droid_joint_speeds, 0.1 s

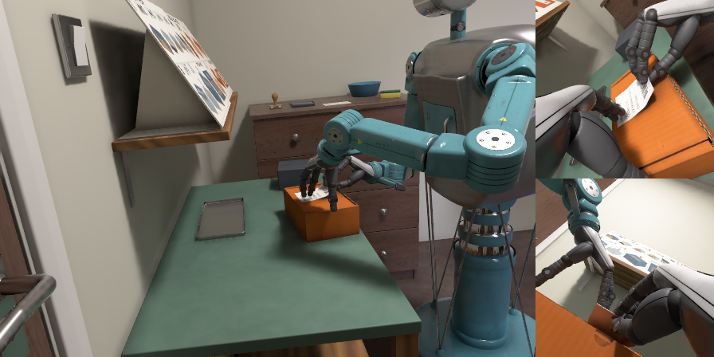R joints 16 7 -57 104 90 37 -84, 476 79 859, 83 39 -41, 42 6 91, 0, tips 15 40 123, 21 51 125, 4 51 125. L joints 62 50 -52 106 80 -62 -25, 521 169 854, 9 -4 -100, -38 92 -7, 96, tips 15 12 123, 21 -103 125, 4 -105 126. Torso joints 222. Base. Camera 669 1129 1205, -2 -96 -28, -99 5 -9

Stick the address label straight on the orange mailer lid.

[0.00, 0.00, 0.00, 0.00, 0.00, 0.00, 0.00, 1.00, 0.000, 0.000, 0.000, 0.000, 0.000, 0.000, 0.000, 0.000, 0.000, -0.07, -0.02, -0.03, -0.06, -0.04, 0.07, -0.06, 0.00, 0.000, 0.000, 0.000, 0.000, 0.000, 0.000, 0.000, 0.000, 0.000, 0.000, 0.000, 0.000, 0.00]
